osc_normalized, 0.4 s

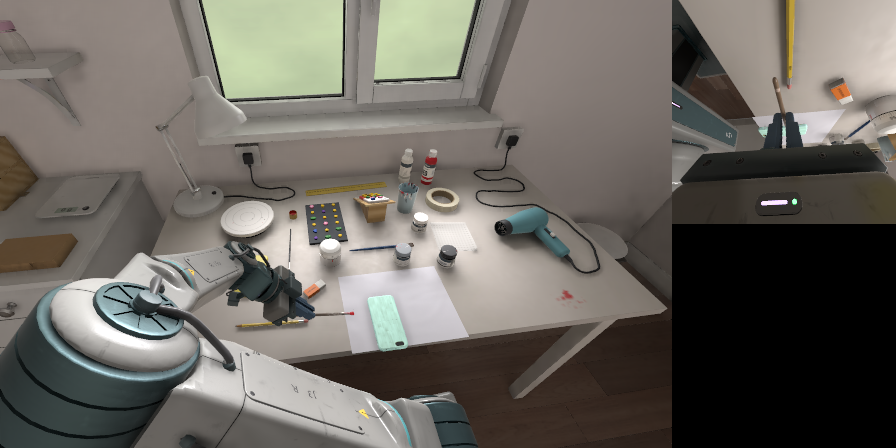R 379 123 812, -5 -57 -82, 100 -7 0, 5. Base. Head -11 42. Camera 5 134 1420, 72 -14 -67, -20 -98 0

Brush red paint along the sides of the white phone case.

[0.497, -0.001, 0.310, 0.529, -0.061, -0.095, 0.99, 0.000, 0.000, 0.000, 0.000, 0.000]
